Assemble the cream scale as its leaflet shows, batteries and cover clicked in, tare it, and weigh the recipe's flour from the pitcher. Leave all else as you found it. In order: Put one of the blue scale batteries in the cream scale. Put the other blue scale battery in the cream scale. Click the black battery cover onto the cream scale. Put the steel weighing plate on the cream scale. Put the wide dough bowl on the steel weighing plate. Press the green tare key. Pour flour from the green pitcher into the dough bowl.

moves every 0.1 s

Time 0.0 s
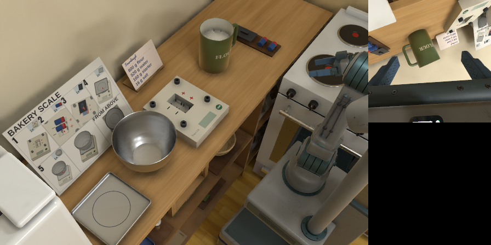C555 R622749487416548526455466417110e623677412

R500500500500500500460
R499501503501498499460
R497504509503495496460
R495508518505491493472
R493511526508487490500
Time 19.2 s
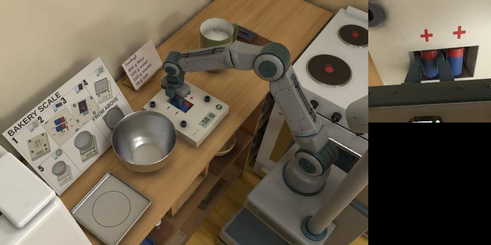C555 R492791475500600500579500439025e569700446

R500506500
hold
hold
R500503500
R500501500500500499510
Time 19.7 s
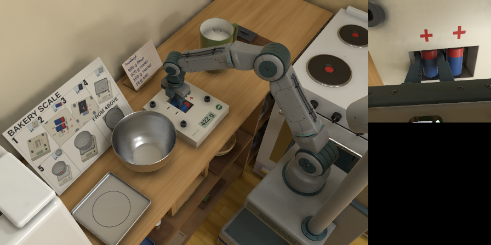C555 R492791475500600500579500439025e569700446

R500500500500500500505
R500498500
R501490501
R501482500
R501468500e508493497
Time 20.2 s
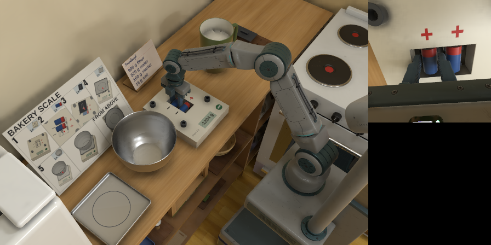C555 R492788475500600500579501439030e570699445

R505460500500499500510e512490495
R517462504504495502500e524481489
R530471507508490505500
R540477509510487507500
R544479510511486507500
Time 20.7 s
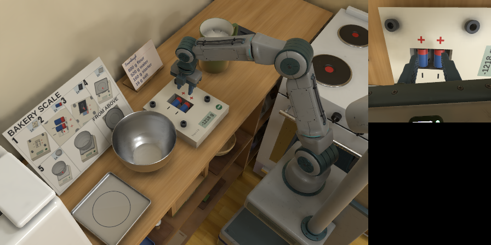C555 R503771477493599509586511450040e585688437

R545479511511485507500
R544479511511485507500
R543481513511486507500
R541484517511486507500
R542486522510486504500
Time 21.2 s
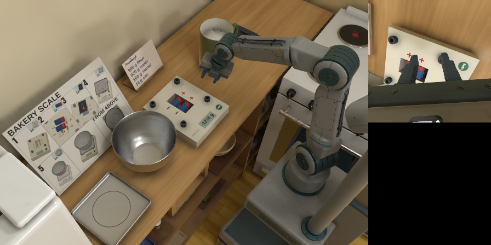C555 R525761484475593526593531478040e606678417

R543488527509486499500
R543492533509486494500
R543495539508486491500
R541497543508487490500
R539499545508488490500
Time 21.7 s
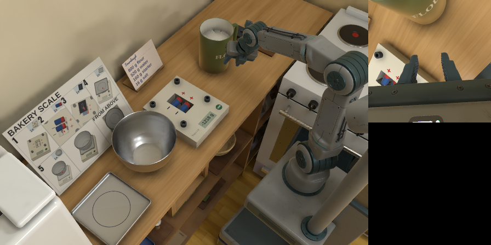C555 R548756502476591534597523507040e611677413

R537501546508488491500
R536502548508487491500
R532503550508487491500
R528506551507486492500
R522509552505485495500
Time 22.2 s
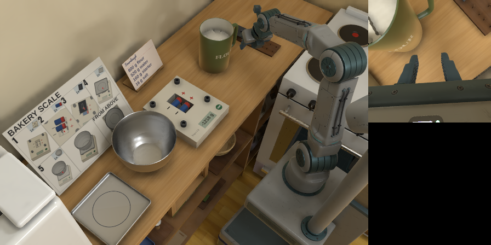C555 R565758528481589542595505532040e611679426

R519511554503484498500e509513546
R514513554502483500500
R511515554502482501500
R507516554502482501500
R507516554502483500500
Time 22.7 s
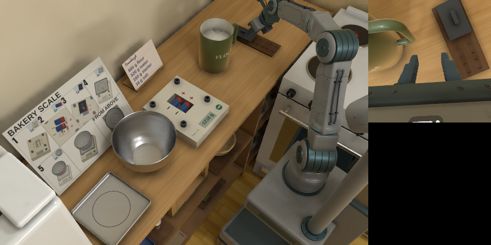C555 R573765556470588538581502559040e617690453

R507516554502483500500
R507516552502483500500
R505521547501485501500
R503525539501488501500
R501524524
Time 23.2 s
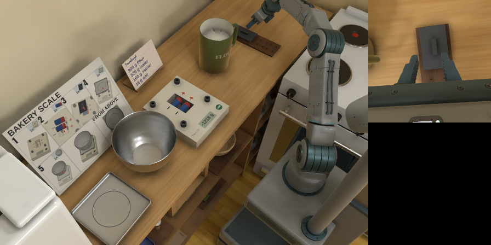C555 R576775581460587530561501579040e621713479

R499519510501498500500
R498510501
R499504500
hold
hold
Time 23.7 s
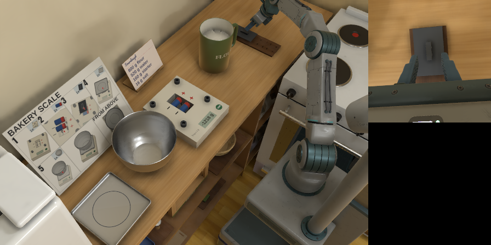C555 R576781584460587530560501580040e621717482

R497504501501500500488
R494509503
R492513504
R492514505
R492514505
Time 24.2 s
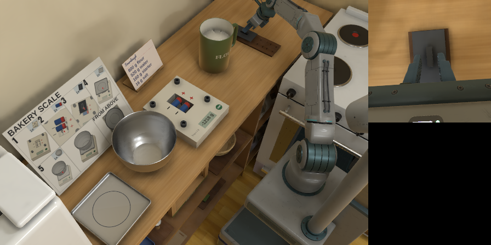C555 R573786586460586530560500580028e619719484

R493514505
R494512504
R495509503
R497505502
R499502501
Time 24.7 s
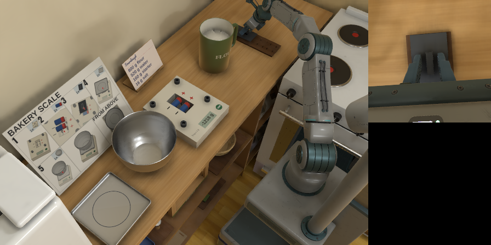C555 R570791588460586530560500580028e617723486

hold
R500501500500500500472
hold
hold
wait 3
R500493500
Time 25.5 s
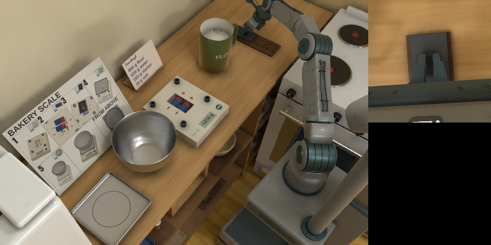C555 R570791588460586530560500580011e617723486

R500483500
R499467499501501499500
R499456497502502498500
R497449494503503496500
R497447493505504494500
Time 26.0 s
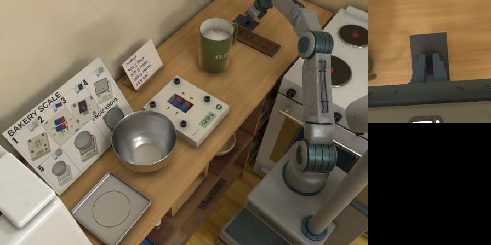C555 R570774587463587533562496578011e615717482

R495445492506505493500
R495445491506506493500
R495446490506506493500
R493448487506506493500
R488452480506505493500
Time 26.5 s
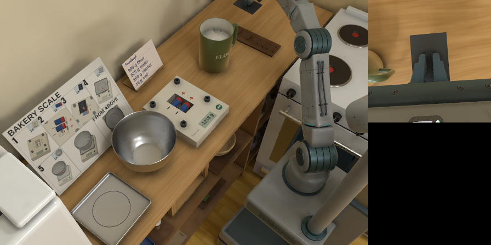C555 R566743580479586547568479570011e607704471

R483458472505504494500
R477468464502501498500
R473478458498499501500
R470489455497498503500
R469496453497498503500
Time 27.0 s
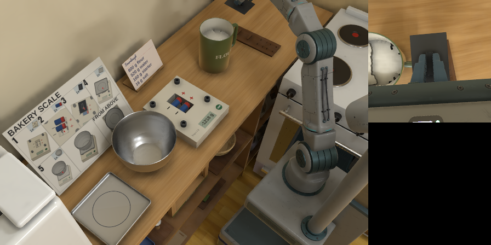C555 R553731560480586548568477569011e602692455

R469499452497497503500
R469500452496497503500
R469500453496498503500
R469500453496498503500
R469500452497498503500
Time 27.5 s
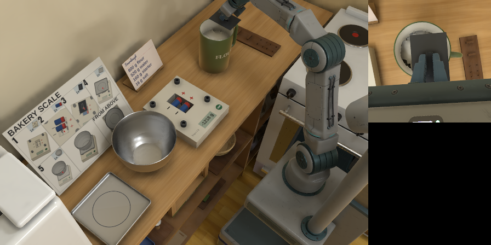C555 R536730535474587541566485573011e602684439

R469501453497497503500
R469503453497497503500
R469507454497497503500
R469512454497498503500
R471517455497498502500
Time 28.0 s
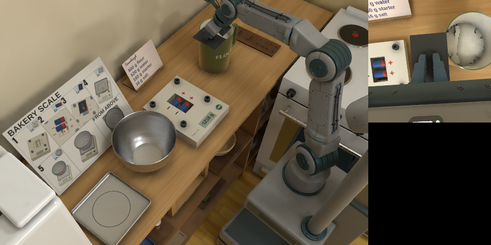C555 R520734510467587536564492577011e602681428

R472523458498498502500
R474528460498498502500
R476534463498499502500
R477537466499499502500
R478539467499499502500
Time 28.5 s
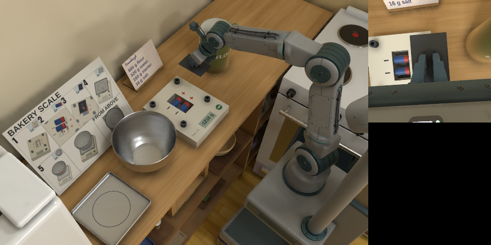C555 R507751490463587533562496578011e600680423

R479539467e492502504
R479539468499499502500
R479539469499499502500
R481540472
R485539478499499501500
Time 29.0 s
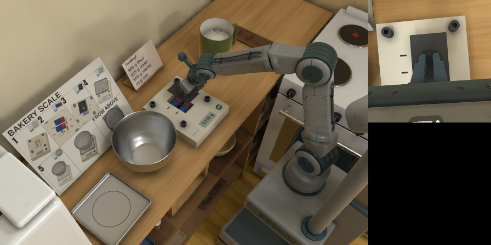C555 R497770476461587531561499579011e594682425

R492531488
R498521495
R500511499
hold
hold
R501499500
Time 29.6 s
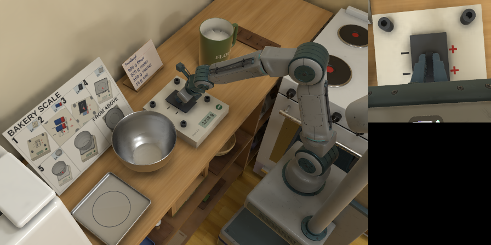C555 R495780472460587530560500580011e589683427

hold
hold
R498503500
R496506501
R496508501
R499507501
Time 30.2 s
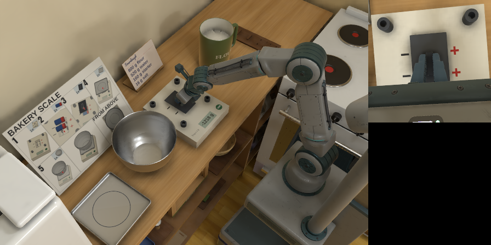C555 R494782472460587530560500580011e587684428

R501506501
R500506500
R500509500
R500511500
R500511500
